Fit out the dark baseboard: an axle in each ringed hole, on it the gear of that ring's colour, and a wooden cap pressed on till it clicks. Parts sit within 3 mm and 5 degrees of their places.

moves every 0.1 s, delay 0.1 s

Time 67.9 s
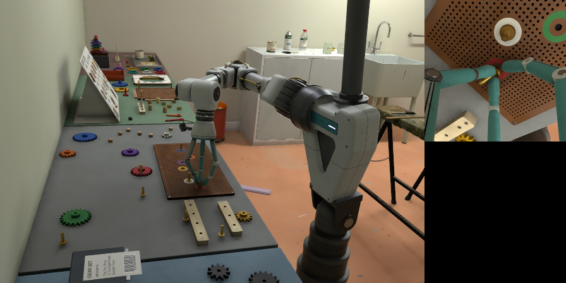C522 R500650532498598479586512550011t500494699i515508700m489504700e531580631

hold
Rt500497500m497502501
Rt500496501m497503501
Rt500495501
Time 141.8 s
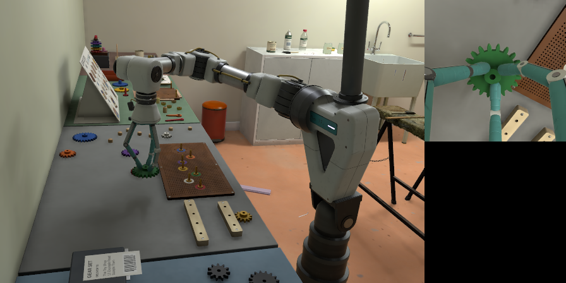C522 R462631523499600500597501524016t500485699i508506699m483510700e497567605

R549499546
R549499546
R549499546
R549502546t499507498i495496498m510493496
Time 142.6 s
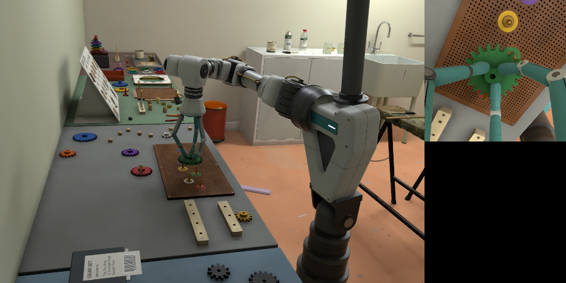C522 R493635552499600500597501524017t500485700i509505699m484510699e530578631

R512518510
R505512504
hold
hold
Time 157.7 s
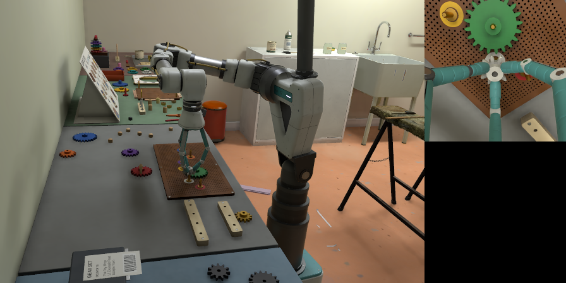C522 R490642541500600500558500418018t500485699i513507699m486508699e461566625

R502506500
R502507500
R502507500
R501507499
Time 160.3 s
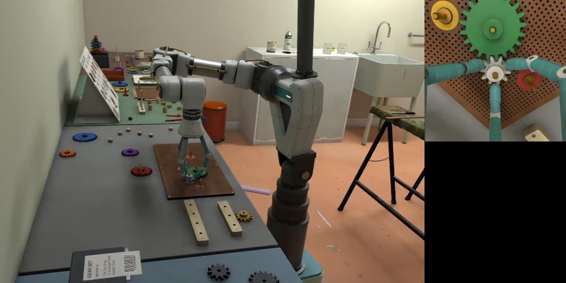C522 R490648541500600500558499418033t500477699i520511700m480512700e461570625

R501489499
R501481499
R501477499
R502477499
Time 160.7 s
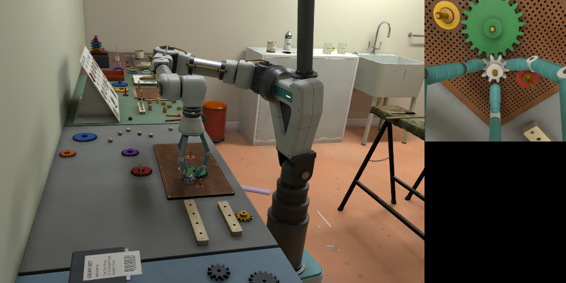C522 R490645541500600500558499418034t500477699i520512700m480512700e461568625

R504480497500495501500
R507482494501488500500
R510483489500481500500
R514485485500478500500
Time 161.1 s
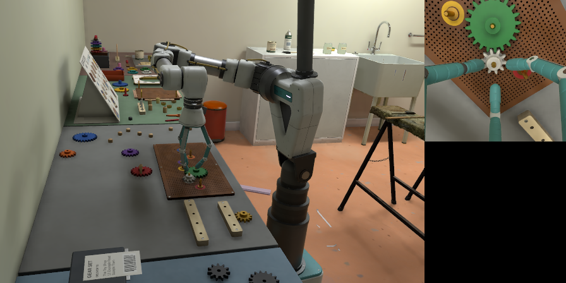C522 R491638540500600500564500423034t500477699i520512700m480512700e461565623

R517488482500477500500
R520491480500476500500
R521493478500476500500
R522495477500476500500
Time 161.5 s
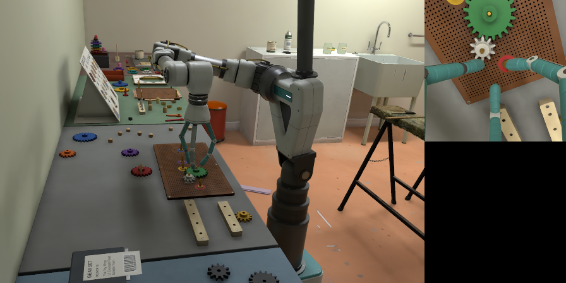C522 R497634534500600500582500443034t500477699i520512700m480512700e461564614

R522496477500477501500
R522498477500477501500
R522498477500477500500
R521499478500476500500
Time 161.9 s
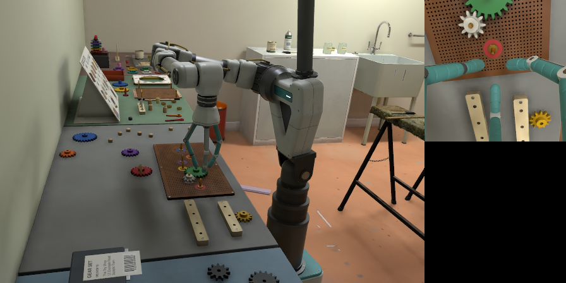C522 R503633526500600500595500467034t500477699i520512700m480512700e463563603

R521499478500476500500
R521499478500476500500
R522499477500477500500
R522499477500477500500
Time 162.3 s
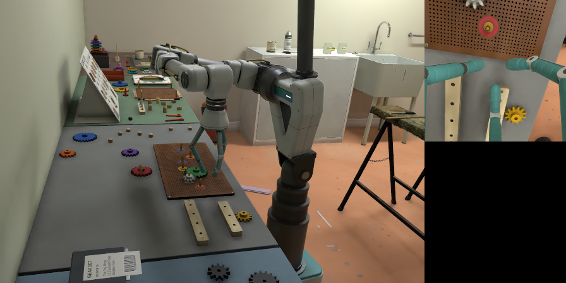C522 R510633519500600500600500495034t500477699i520512700m480512700e465564593

R522499477500477500500
R522499477500476500500
R522500477499476500500
R522500478499476500500
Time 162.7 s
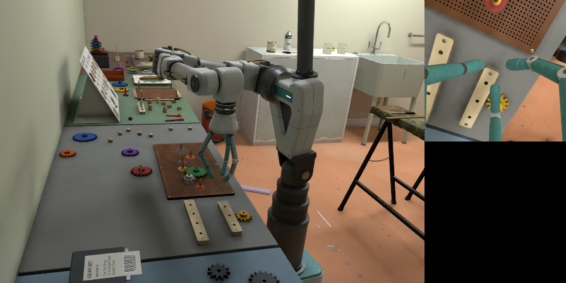C522 R516633512500600501598500519034t500477699i520512700m480512700e467564585

R522501478499477500500
R522502478500477500500
R521503477500477500500
R521505478500476500500
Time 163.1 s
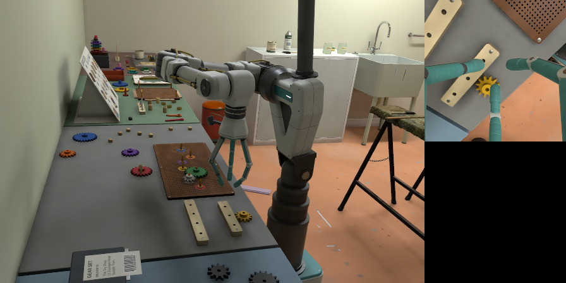C522 R522633504500600500589500545034t500477699i520512700m480512700e471565576

R520507479500476500500
R519510481500476500500
R517513483500477500500
R514515486499477500500
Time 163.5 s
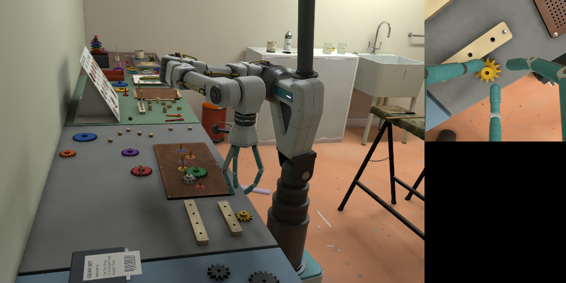C522 R529636496500600501571500571034t500477699i520512700m480512700e477568566

R511515489499477500500
R507515492499476500500
R505514495500476500500
R503513497500476500500
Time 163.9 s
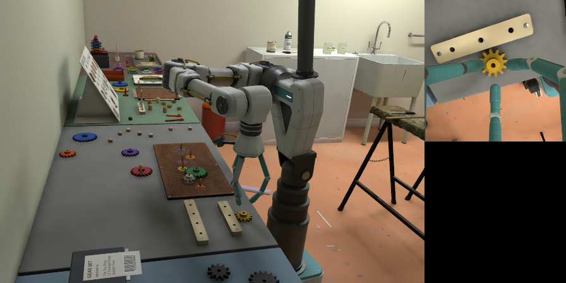C522 R532641493500600500552500585034t500477699i520512700m480512700e478570563

R502511499500480500500
R501508500500487501500
R501505500500493501500
hold
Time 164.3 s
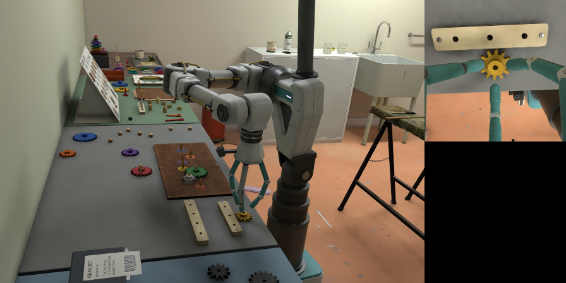C522 R533646492500600500529500596034t500477699i520512700m480512700e479573562

hold
R501500500
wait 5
R502500501
hold
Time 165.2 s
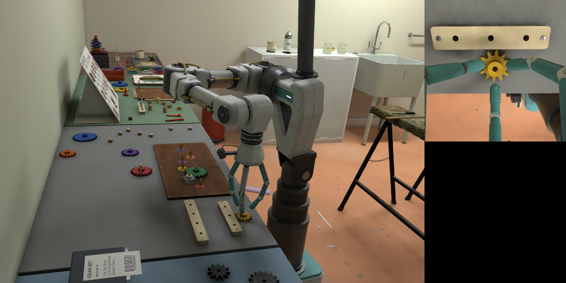C522 R533646492499600500528500596034t500477699i520512700m480512700e479573562

hold
R501499500
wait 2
R501505499
R502510499
R502514499
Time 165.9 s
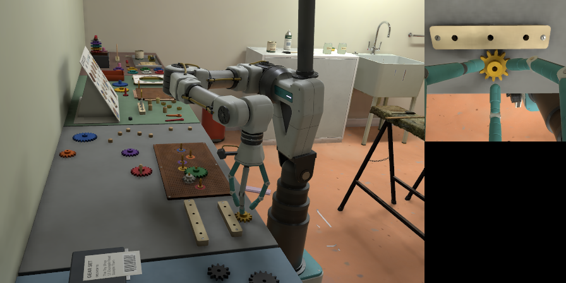C522 R533648492499600500528500596034t500477699i520512700m480512700e479574562

R501512500
R501508500
hold
hold
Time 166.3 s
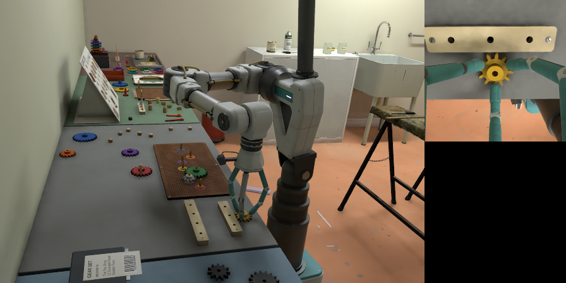C522 R533651492499600500528500596034t500477699i520512700m480512700e479576562

hold
Rt500503500i497498500m503498500
Rt500505500i495497500m505497500
Rt500505500
Rt500505500i495497500m505497500
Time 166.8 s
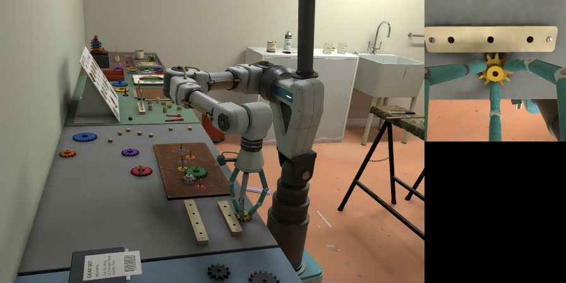C522 R533651492499600500528500596024t500482699i516509700m484509700e479576562

Rt500505500i495497500m505497500
Rt500505500i495497500m505497500
Rt500503499i495497498m505497498
Rt500507497i490494496m510494496
Rt500508497i489493495m511494495
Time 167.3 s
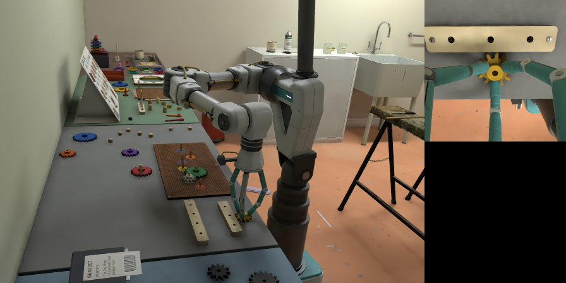C522 R533651492499600500528500596018t500484700i513508700m487508700e479576562

R501499500t500508497m510494496
R501497500i490494496
R501493500
R501487500
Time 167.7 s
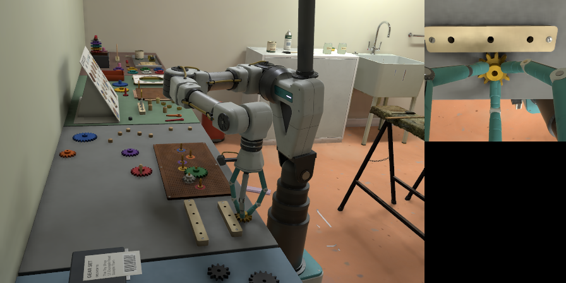C522 R533651492499600500528500596017t500484699i513507700m487507699e479576562

R501480500
R501474501
R498468504
R493464510500501500500
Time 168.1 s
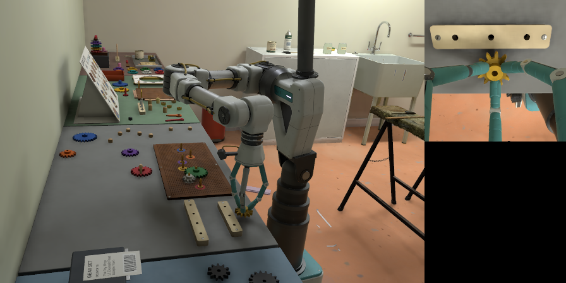C522 R533646492499600500528500596017t500484699i513507700m487507699e479573562

R483467524
R473473537500502499500
R466482547
R463489552500502500500
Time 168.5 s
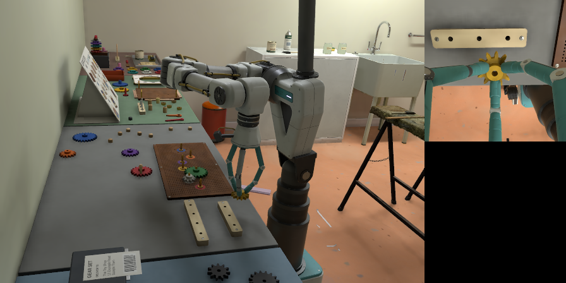C522 R527634500500600499529501596017t500484699i513508700m487507699e472567574

R462495554501502500500
R462498554501502500500
R462499553501502500500
R462500553501502500500
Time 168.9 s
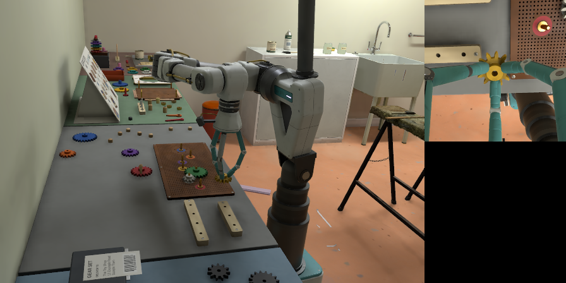C522 R514632519500600499531501595017t500484699i513507700m487507699e464568595

R463500553501502500500i491493496m509493496
R463500553501502500500e491503570
R462499553
R462499553501502501500
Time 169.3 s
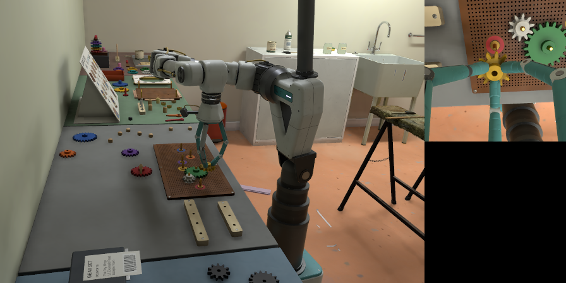C522 R502633538501600499533500594017t500484699i513507699m487507699e460569619

R463501552
R464505550501502500500
R468510544501502500500
R474515537
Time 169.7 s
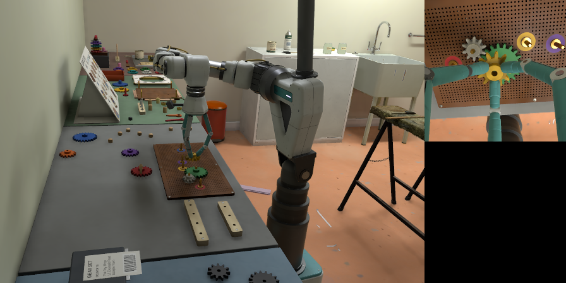C522 R489633556500600499535500594017t500484699i513507699m487507699e463573642

R484518524500502500500
R492517512
R498512504500501501500
hold
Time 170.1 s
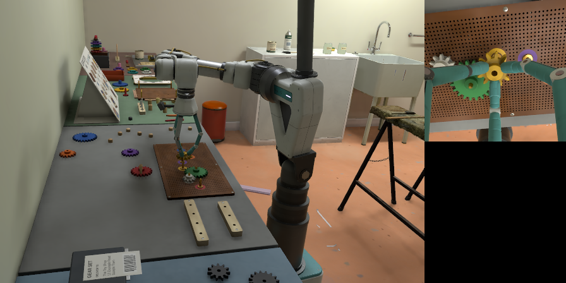C522 R484639564501600499537500593017t500484699i513507699m487507699e465576650

R501501499501500501500
hold
hold
hold
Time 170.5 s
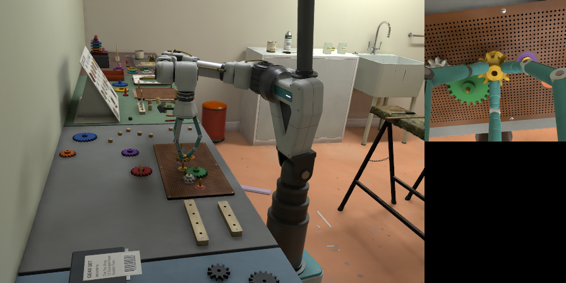C522 R483641564500600500537500593017t500484699i513507699m487507699e465576650

hold
hold
R502498499
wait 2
R501499499500499500500
R501501500500497500500
R501503500500496500500i492492496m509494496
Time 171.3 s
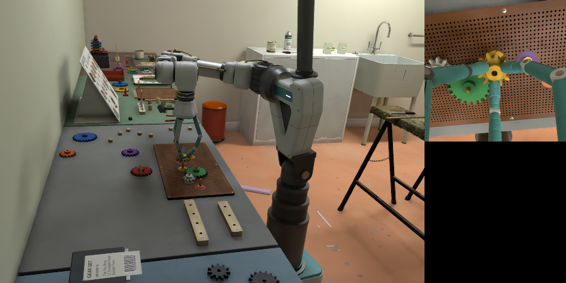C522 R483640564500600500537500593017t500484699i513507699m487507699e465576650

R501505500
R502506500
R502506499500499500500
R502506500
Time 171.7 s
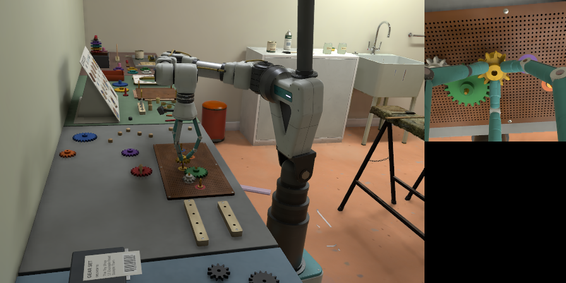C522 R484643564500600500534500594017t500484699i513506699m488507699e465578650

R501506499i490494496m508494497
R501506499
R501506499
R501506499
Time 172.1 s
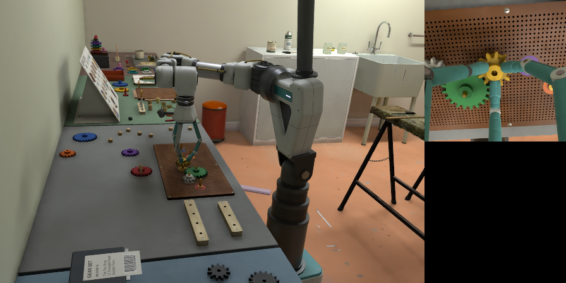C522 R483645564500600500533500594017t500484699i513507699m487507699e465579650

R501507499
R501507499
R502506499
R502505499
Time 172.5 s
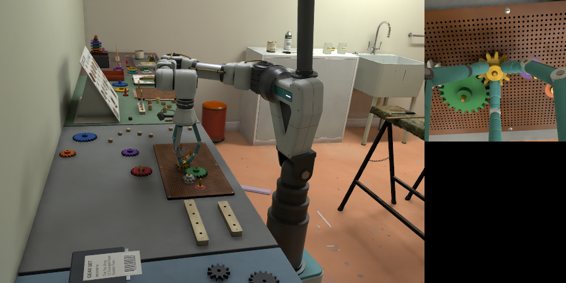C522 R483647564500600500533500594017t500484699i513507699m487507699e465580650

hold
hold
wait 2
Rt500504499i495496498m504496498
R501498499t500499500i499500500m500500501
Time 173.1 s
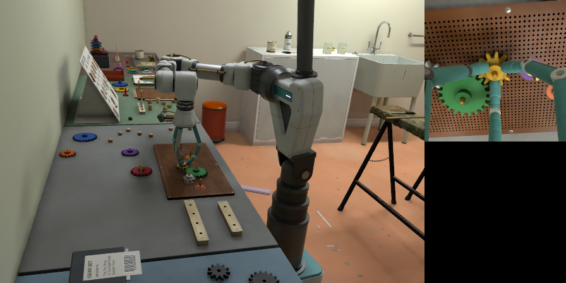C522 R484648564500600500533500594018t500484699i513507699m487507699e465581650

Ri501500500m499500500
Rt500498500i501501500m499501500
Rt500498500i502501500m498501499
Rt500497500i502501500
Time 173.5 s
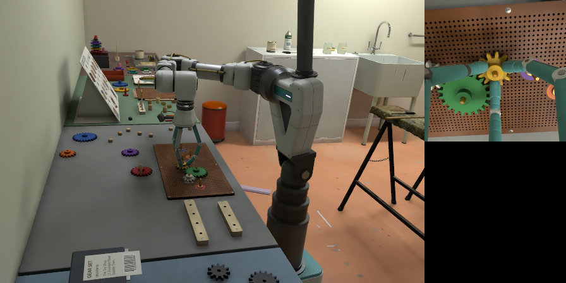C522 R484648564500600500533500594023t500482699i515509700m485508699e465581650

Rt500496500i505503500m495503500
hold
Rt500498500
hold
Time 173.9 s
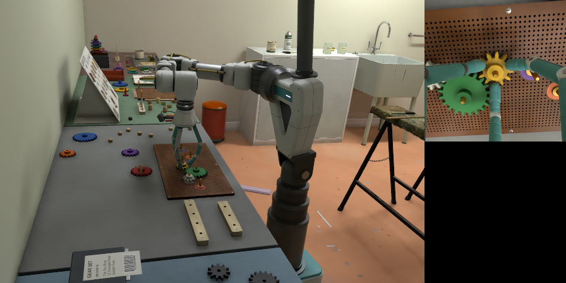C522 R483648564500600500533500594033t500477699i520511700m480511699e465581650

R501497500
R501494500
R501488500
R502480500e501489503
R499473501e502485505
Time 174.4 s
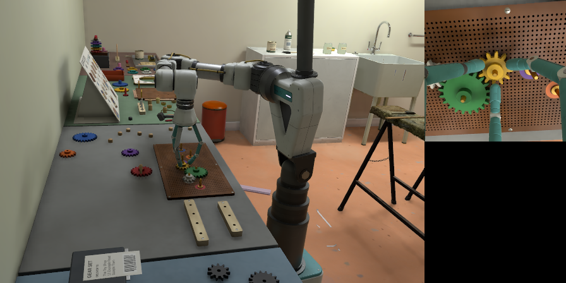C522 R483646564500600500533500594033t500477699i520511700m480511699e465579650

R493469504
R480470510
R465475518
R453482525
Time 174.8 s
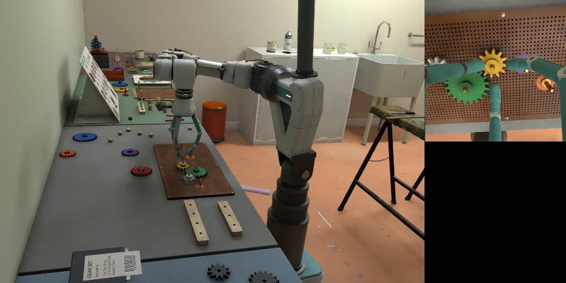C522 R480636566500600500533500594033t500477699i520511700m480511699e467574654

R446490529
R444495530
R443498530
R444499530
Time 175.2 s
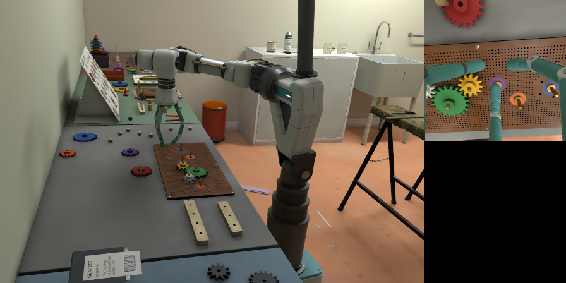C522 R464633575501600500533500594033t500477699i520511700m480511699e470574662

R444500530
R444504529
R445509528e506501511
R453517525e505504509
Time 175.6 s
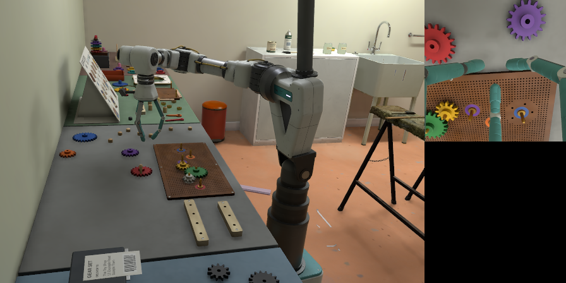C522 R445634586501600500533500594033t500477699i520511700m480511699e474576669

R463524520
R477528513
R489525506
R497518502
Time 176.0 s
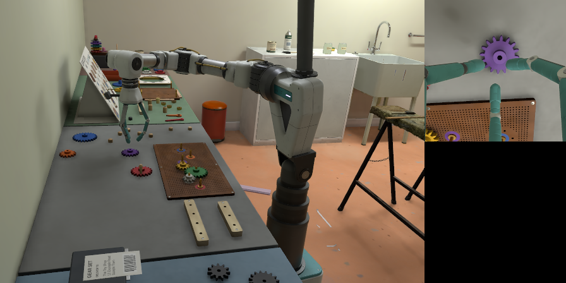C522 R431641594501600500533500594033t500477699i520511700m480511699e475578671

hold
hold
R501500499
hold
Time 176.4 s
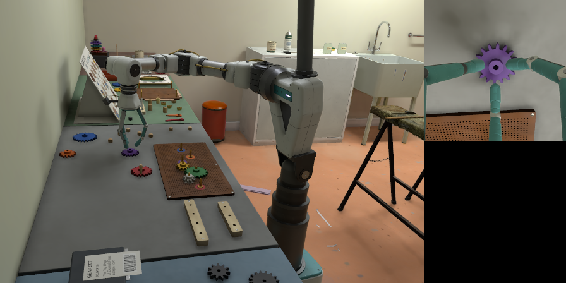C522 R430646595500600500533500594033t500477699i520511700m480511699e475579671

hold
R501505500
R502510501
R502514501
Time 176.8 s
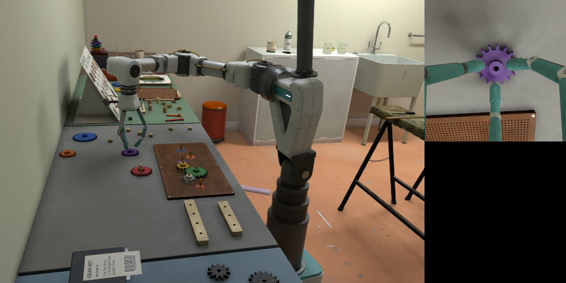C522 R430648595500600500533500594033t500477699i520511700m480511699e475580671

R501512500
R501508499
hold
hold
